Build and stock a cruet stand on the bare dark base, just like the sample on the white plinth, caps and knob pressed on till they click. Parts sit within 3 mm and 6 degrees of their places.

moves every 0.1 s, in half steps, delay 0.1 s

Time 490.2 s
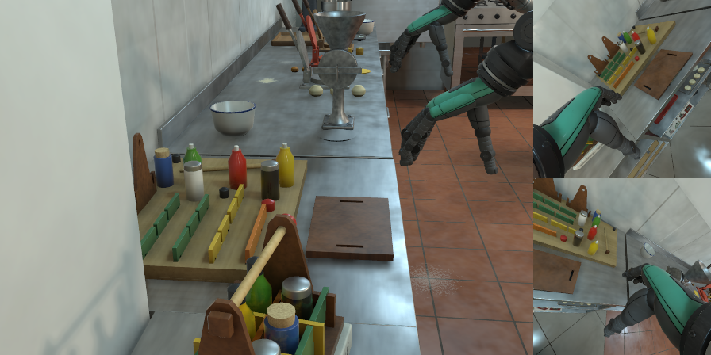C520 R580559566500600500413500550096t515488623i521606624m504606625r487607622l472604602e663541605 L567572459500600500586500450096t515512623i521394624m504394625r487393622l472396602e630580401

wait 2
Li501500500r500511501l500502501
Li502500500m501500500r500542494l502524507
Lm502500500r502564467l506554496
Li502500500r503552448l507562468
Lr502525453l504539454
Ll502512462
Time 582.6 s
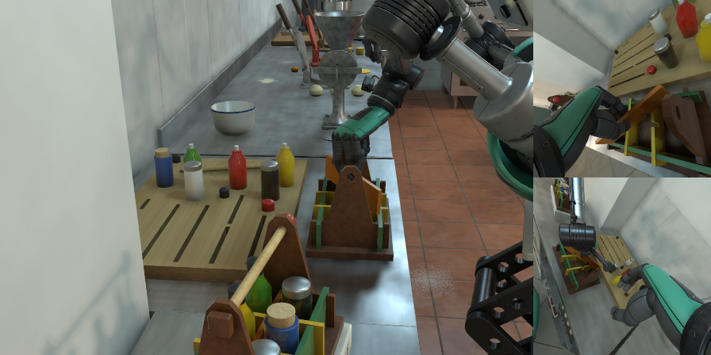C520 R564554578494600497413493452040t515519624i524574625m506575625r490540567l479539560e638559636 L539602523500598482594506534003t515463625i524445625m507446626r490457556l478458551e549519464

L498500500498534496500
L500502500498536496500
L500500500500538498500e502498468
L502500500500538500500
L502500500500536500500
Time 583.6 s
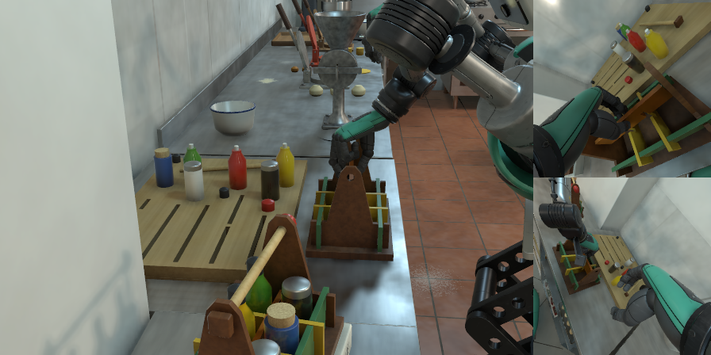C520 R564554578494600497413493452040t515519624i524574625m506575625r490540567l479539560e638558636 L538602523493598483598504481003t515463625i524445625m507446626r490457556l478458551e548521450

hold
hold
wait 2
L500500500498498500500
L500502502
L500506502498500500500
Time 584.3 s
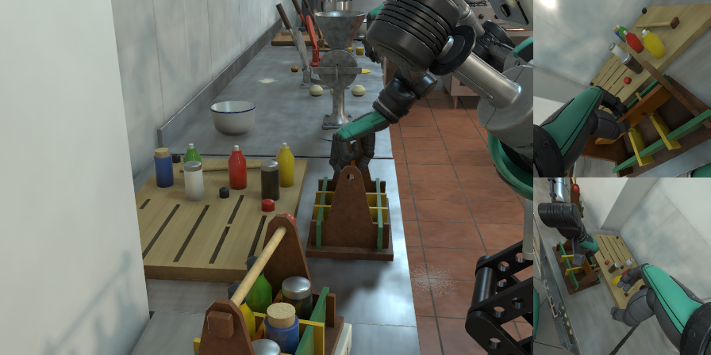C520 R564554578494600497413493452040t515519624i524574625m506575625r490540567l479539560e638558636 L539603523493598483598504480003t515463625i524445625m507446626r490457556l478458551e548521450

L500510500
L500512500
L500512500
L500512500
L500512500
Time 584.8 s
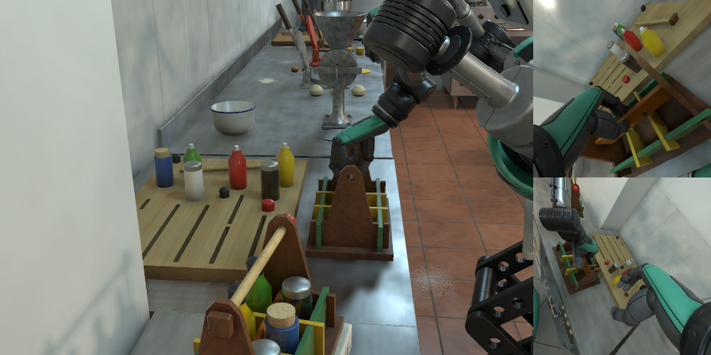C520 R564554578494600497413493452040t515519624i524574625m506575625r490540567l479539560e638558636 L538605524493598482598504480003t515463625i524445625m507446626r490457556l478458551e547522452

L500512500
L500510500e500500508
L500510498e502498508
L500510498
L502512500
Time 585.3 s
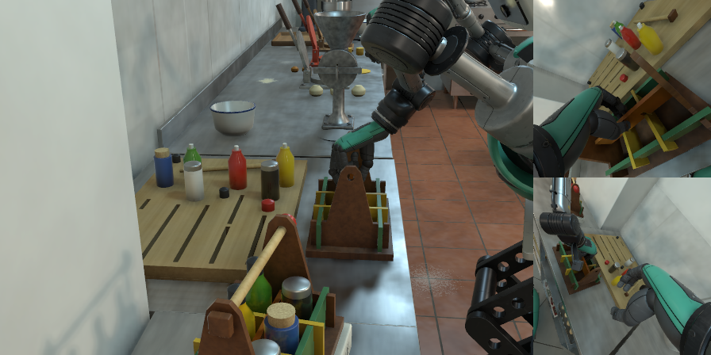C520 R564554578494600497413493452040t515519624i524574625m506575625r490540567l479539560e638559636 L538608524493598482598503480003t515463625i524445625m507446626r490457556l478458551e547522453

L502512500
L500512500
L500512500
L500512500
L500512500
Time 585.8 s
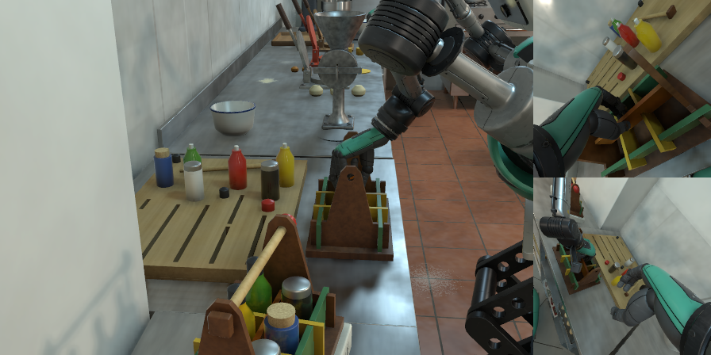C520 R564554578494600497413493452040t515519624i524574625m506575625r490540567l479539560e638559636 L538611524493598482598504480003t515463625i524445625m507446626r490457556l478458551e546523455

L500512500
L500512500
L500510500
L500510500
L500512500
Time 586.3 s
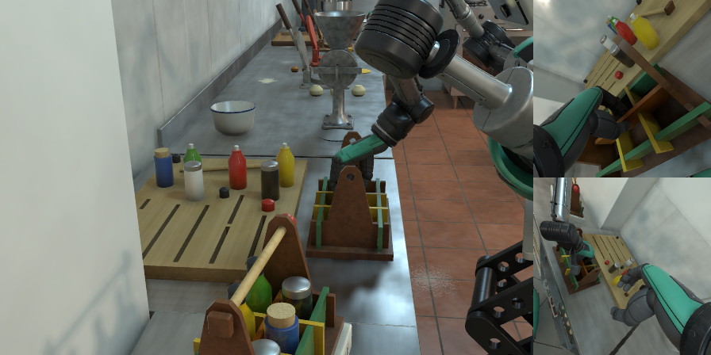C520 R564554578494600497413493452040t515519624i524574625m506575625r490540567l479539560e638559636 L538614524493598482598503480003t515463625i524445625m507446626r490457556l478458551e545525456

L500512500
L500512500
L500510500
Lt502482494
L500498500
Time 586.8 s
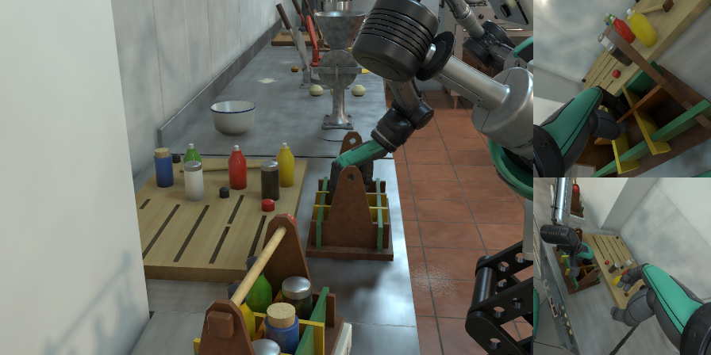C520 R564554578494600497413493452040t515519624i524574625m506575625r490540567l479539560e638559636 L538617524493598482598504480002t515463625i524445625m507446626r490457556l478458551e544526457

hold
L500500500
hold
hold
hold
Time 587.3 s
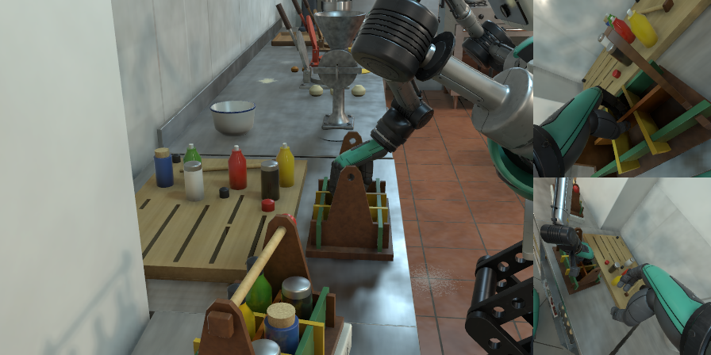C520 R564554578494600497413493452040t515519624i524574625m506575625r490540567l479539560e638559636 L538617524493598482598503480003t516464625i524445625m507446626r490457556l478458551e544526457

L500498498t501488496i499505498m499507497
Lt500497499i500501499m500502499
Lt500501500i500499500m500499500
L500496500t500501500i500499500m500498500
L500490500t500502500i500498500m500498500
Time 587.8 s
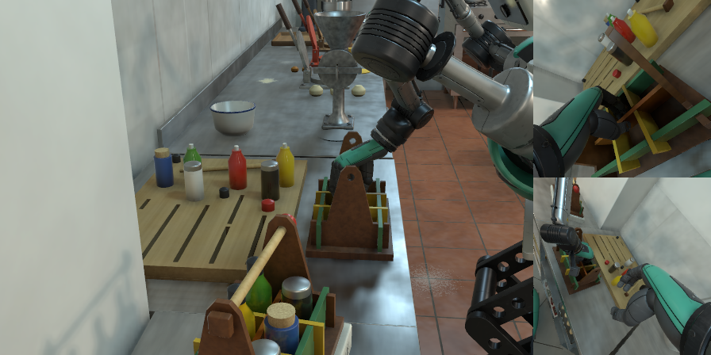C520 R564554578494600497413493452040t515519624i524574625m506575625r490540567l479539560e638559636 L538617524493598482598503480005t516465625i525444625m508445626r490457556l478458551e544526457

L500480500t500502500i500497500m500498500
L502472500t500506499i500494500m500492499r500501502l500501501
L498464498t499510499i499489500m499487499r500503503l501503503
L476452491500498500500t499514499i499485500m499484499r500502506l500502505
L449442483502498500500i499487500m499487500r500501504
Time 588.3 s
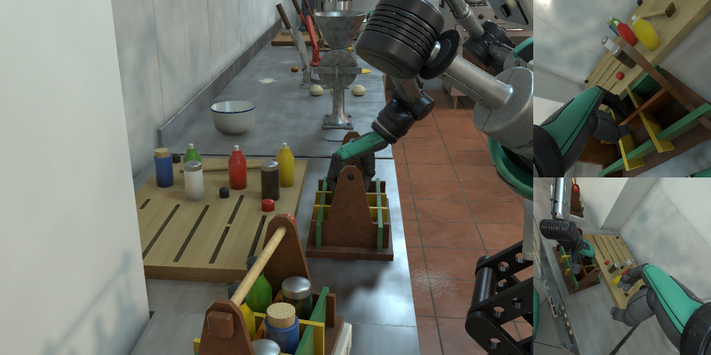C520 R564554578494600497413493452040t515519624i524574625m506575625r490540567l479539560e638559636 L538612524493598482598503480018t516471624i524438625m507437626r490458557l478460552e545524454

L418452472504496500500t500507500i500492500r500500503l500500502e515502431
L400468463506496502500m500497500r500500502l500499503e513512431
L388484460506494502500r500500502e501534434
L386492460506494502500r500500502e491554440
L386498460504494502500r500500502l501500501
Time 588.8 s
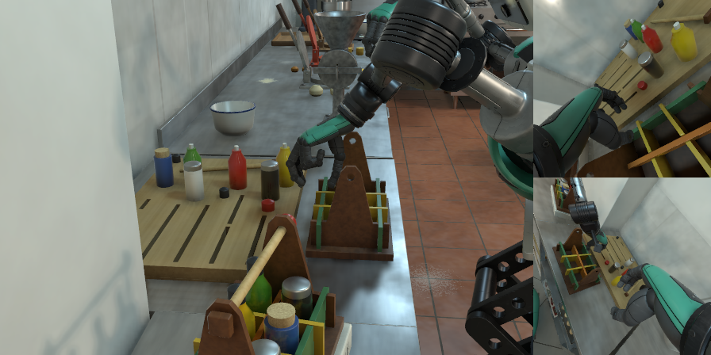C520 R564554578494600497413493452040t515519624i524574625m506575625r490540567l479539560e638559636 L518602517493599485598505483042t515482624i524425625m507424625r490459563l478460557e548526438

L386500460504496502500r500500502e492550460
L386502460506496502500r500500502e492546470
L386506460506494502500l500501501e493538478
L386508462506494502500e492526494
L386510462506496502500e490518505
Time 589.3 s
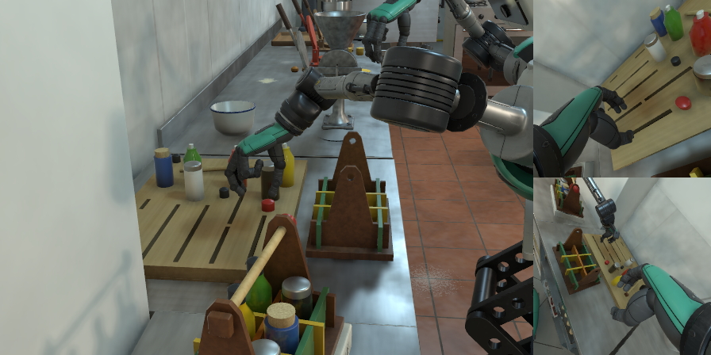C520 R564554578494600497413493452040t515519624i524574625m506575625r490540567l479539560e638559636 L490602507494599489599505488042t515482624i524425625m507424625r490460565l479460559e545538429

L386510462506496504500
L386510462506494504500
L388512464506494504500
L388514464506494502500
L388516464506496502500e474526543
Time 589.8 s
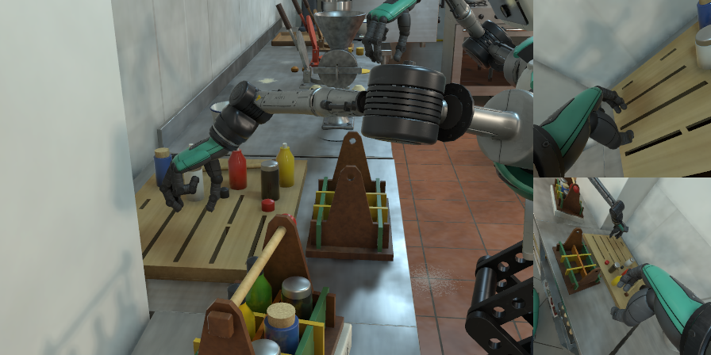C520 R564554578494600497412493452040t515519624i524574625m506575625r490540567l479539560e638559636 L461605498494600493600506493042t515482624i524425625m507424625r490460566l478461559e542543433

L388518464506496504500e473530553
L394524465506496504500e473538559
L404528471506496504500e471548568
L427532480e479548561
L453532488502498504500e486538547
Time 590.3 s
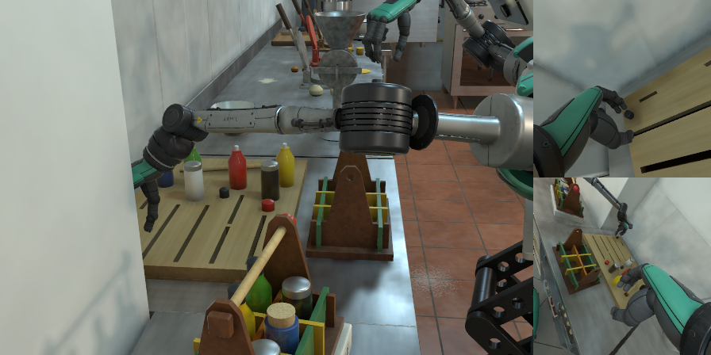C520 R564554578494600497413493452040t515519624i524574625m506575625r490540567l479539560e638559636 L434610489494600497600506496042t515482624i524425625m507424625r490460566l478461559e535552446

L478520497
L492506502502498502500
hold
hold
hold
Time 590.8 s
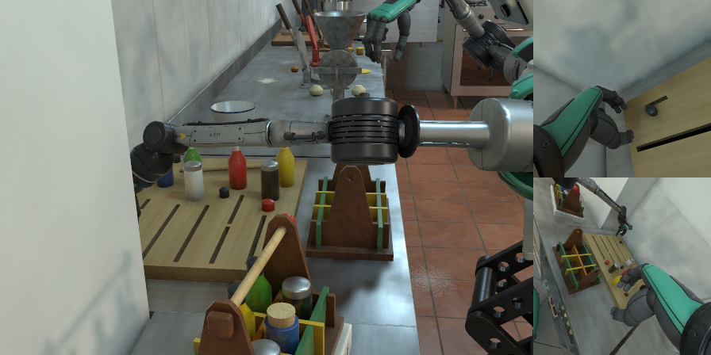C520 R564554578494600497413493452040t515519624i524574625m506575625r490540567l479539560e638558636 L428615487493600499600507498042t515482624i524425625m507424625r490460566l478461559e534558453

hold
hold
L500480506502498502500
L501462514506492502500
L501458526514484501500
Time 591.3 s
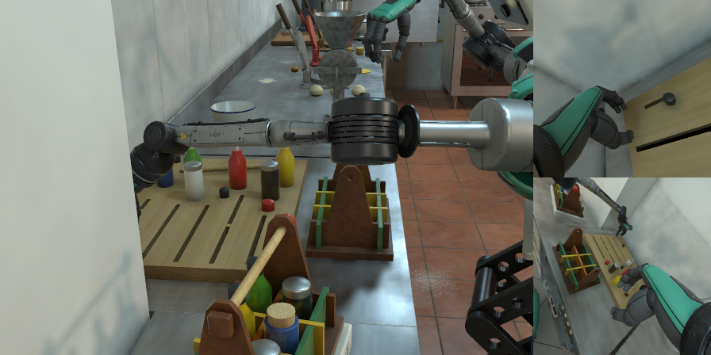C520 R564554578494600497413493452040t515519624i524574625m506575625r490540567l479539560e638559636 L428614488492600499600508498042t515482624i524425625m507424625r490460566l478461559e534557453

L502472538520476503500
L502486546524470505500
L500498548524468505500
L502512546524470503500
L502524542522472503500
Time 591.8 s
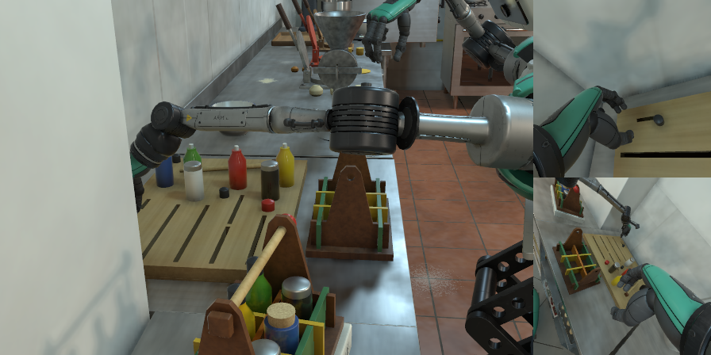C520 R564554578494600497413493452040t515519624i524574625m506575625r490540567l479539560e638558636 L428608497488598514597509520042t515482624i524425625m507424625r490460566l478461559e534554455

L502534530516480503500
L501538520510488501500
L500528506
hold
L500500500
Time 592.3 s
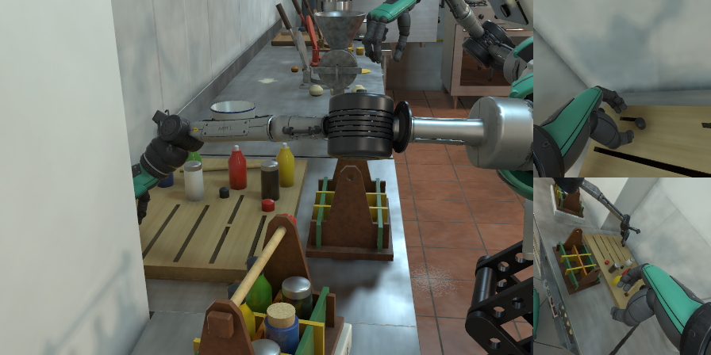C520 R564554578494600497413493452040t515519624i524574625m506575625r490540567l479539560e638559636 L428615505484596524593507536042t515482624i524425625m507424625r490460566l478461559e533558459

hold
hold
hold
hold
L500480502e504484502
L500464508
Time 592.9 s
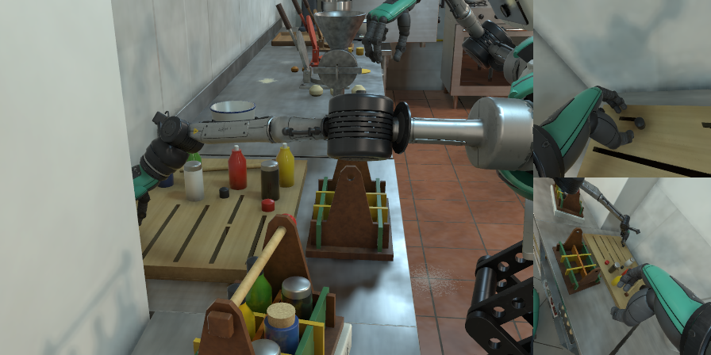C520 R564554578494600497413493452040t515519624i524574625m506575625r490540567l479539560e638559636 L428615505484596524593507536042t515482624i524425625m507424625r490460566l478461559e533558459

L501468526500498502500
L500492540
L500520536
L499534518
L498528502
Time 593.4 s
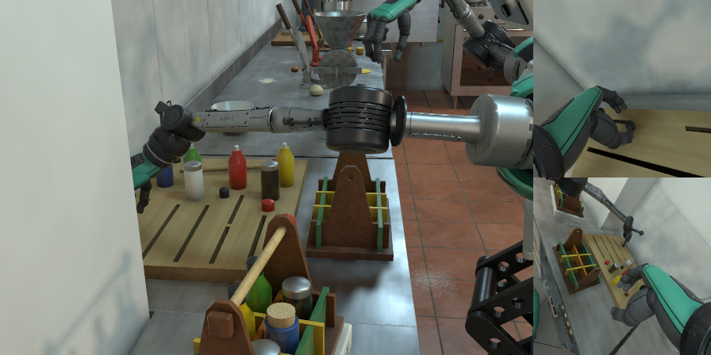C520 R564554578494600497412493452040t515519624i524574625m506575625r490540567l479539560e638559636 L428613511483596524593508536042t515482624i524425625m507424625r490460566l478461559e533557465

hold
hold
hold
hold
hold
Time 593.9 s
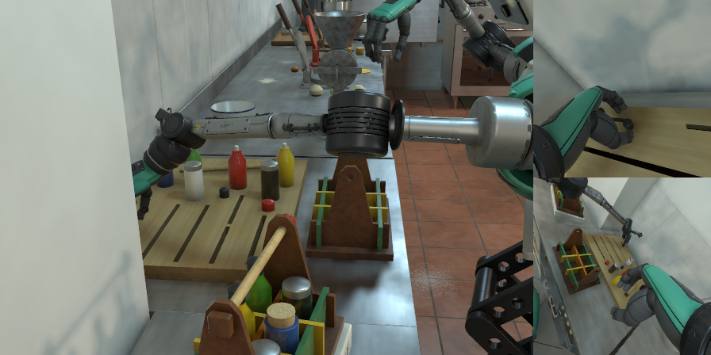C520 R564554578494600497413493452040t515519624i524574625m506575625r490540567l479539560e638559636 L428615511483596524593508537042t515482624i524425625m507424625r490460566l478461559e533559466

hold
L500510500t500495500i500506500m500506500
L502522500t500489500i500511500m500511500
L502530500t500488500i500512500m500512500
L500528498t500489500i500512500m500512500
L500516500t500491500i500506500m500506500
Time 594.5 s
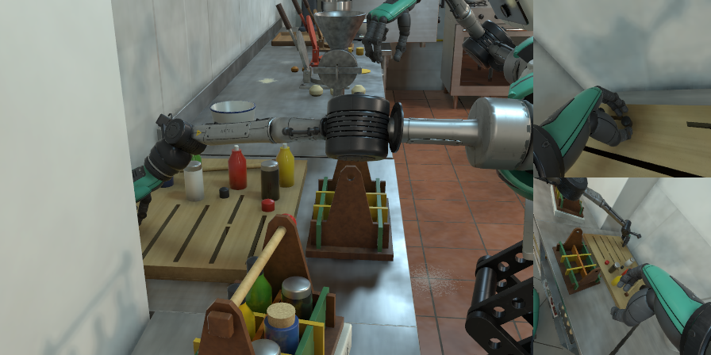C520 R564554578494600497413493452040t515519624i524574625m506575625r490540567l479539560e638559636 L428619511483596524593508536024t515474624i524434626m507434626r490460566l478461559e533561466

L500506500t500497500i500504500m500504500
Lt501490497i499506498m499506497r500500499l501500499
Lt502478491i497513495m499512494r500500497l501500497
Lt503473489i497515494m499514493
L500502500t502476490i497513495m499512494r500500497
Lt503473489i497516494m499514494r500500497l501499498
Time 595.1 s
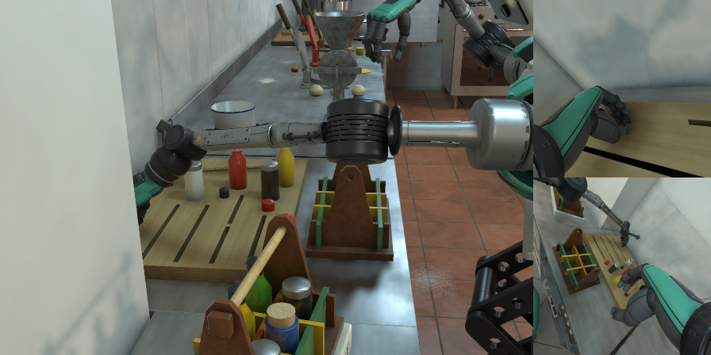C520 R564554578494600497413493452040t515519624i524574625m506575625r490540567l479539560e638559636 L428621511483596524593508536013t515468624i524440626m506440625r490460563l479461557e533562467

Ll501499498
Lt503474490r500500497l501499498
L500500500t502475490i498515494m500513494r500500497l500500498
L500492500t502476491i498514495m501512495l500500498
L504480502t502478492i498513495m501511495r500499497l500500498
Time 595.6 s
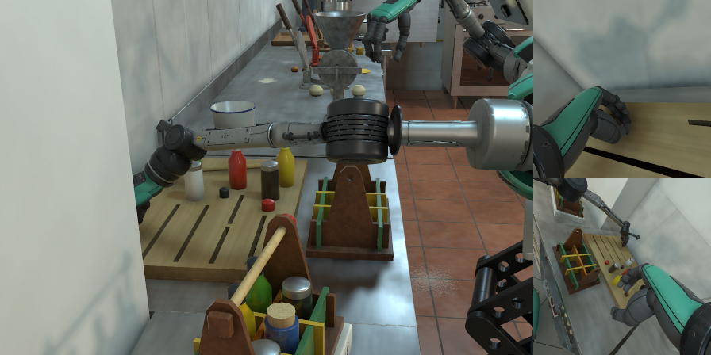C520 R564554578494600497413493452040t515519624i524574625m506575625r490540567l479539560e638559636 L428621511483596524593508536013t515468624i524440625m505440625r490460559l479460554e533562467

L521460515t502479492l500499498
L544444530t502480493i498512496m499511495e506440468
L568442545t502481493i498511496m499510495r499499499
L583448554500500498500t502481494l500499499
L589458562r499499499
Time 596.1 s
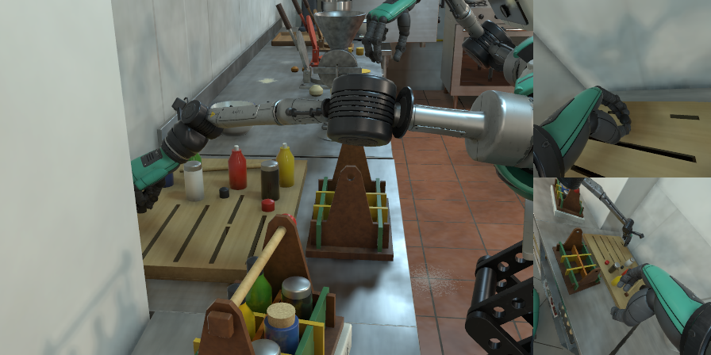C520 R564554578494600497413493452040t515519624i524574625m506575625r490540567l479539560e638559636 L438611518482595524593508537013t514468624i524440625m506440625r490459557l479459551e534552461

Re500500500 L589460564e512452491
L591466563e514454499
L593466565t503479493r500499500e514458505
L593470565e511468513
L591466565e511468519
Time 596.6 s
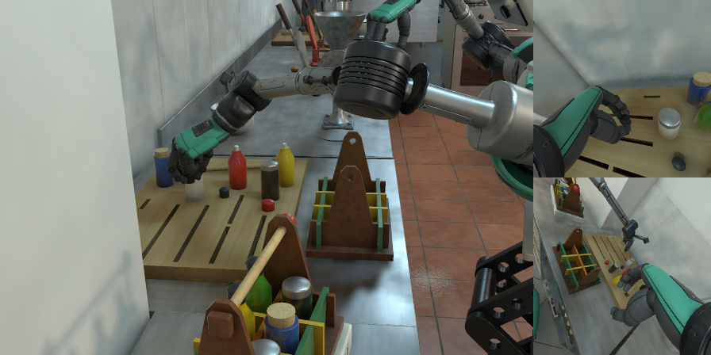C520 R564554578494600497412493452040t515519624i524574625m506575625r490540567l479539560e638559636 L460602533482595524593508537013t514469624i524441625m506440625r490458556l478458551e537541459

L593470565e513468523
L593472565e514470529
L594474567e514474533
L594474567e514476539
L593478565e516476545
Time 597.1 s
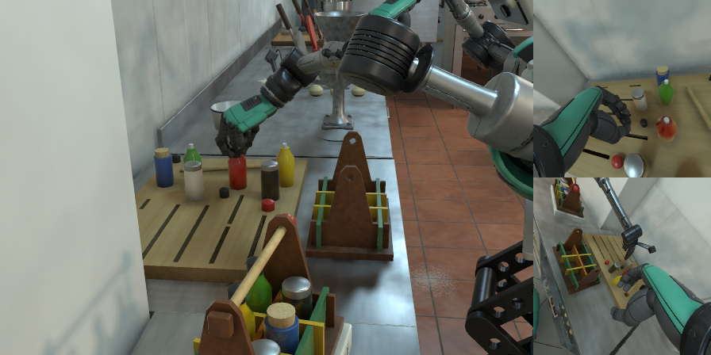C520 R564554578494600497413493452040t515519624i524574625m506575625r490540567l479539560e638559636 L483595549483595524593508537013t514469624i524441625m506440625r490457556l478458551e540533465

L593480565e519478549
L589488562e517486549
L581494556e516490547
L560508541
L539518528
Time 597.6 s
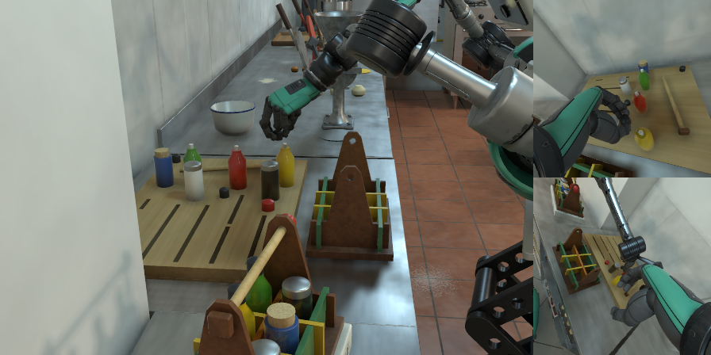C520 R564554578494600497413493452040t515519624i524574625m506575625r490540567l479539560e638559636 L505591564483595524593508537013t514469624i524441625m506440625r490457556l478458551e544528477

L519516513
hold
hold
hold
Lt504479493
hold
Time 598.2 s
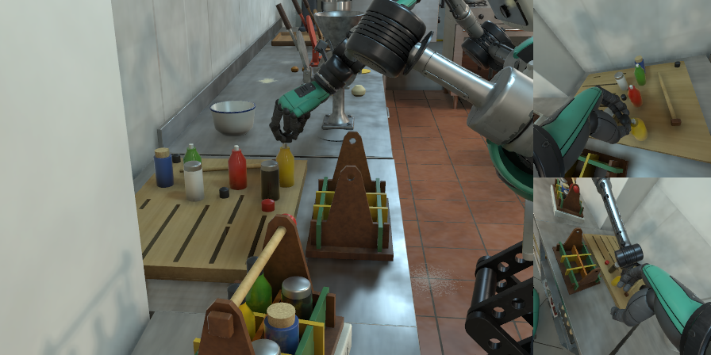C520 R564554578494600497413493452040t515519624i524574625m506575625r490540567l479539560e638559636 L509594566483596524593507537013t514469624i524441625m506440625r490457556l478458551e545529481

hold
L498500502
L496502506
L494502508
L495502510
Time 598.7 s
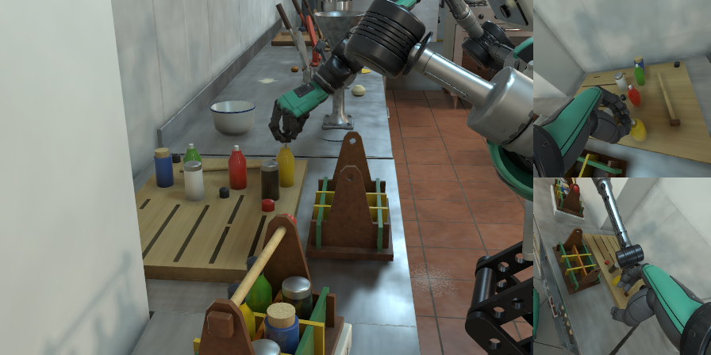C520 R564554578494600497413493452040t515519624i524574625m506575625r490540567l479539560e638559636 L508594567483596524593507537013t515469624i524441625m506440625r490457556l478458551e545529481

L495502510
L494502508
L498502504
L500502502
L500504500
